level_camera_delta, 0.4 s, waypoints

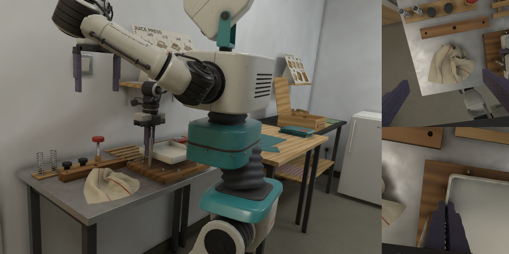R -147 367 1153, 0 100 0, 63 0 77, 3. L -307 103 1000, 0 100 0, 67 0 74, 128. Base. Camera 450, 2 21 98, 100 -7 0

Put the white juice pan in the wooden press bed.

R502534500501500499513 L500500500501499500500 B500500500
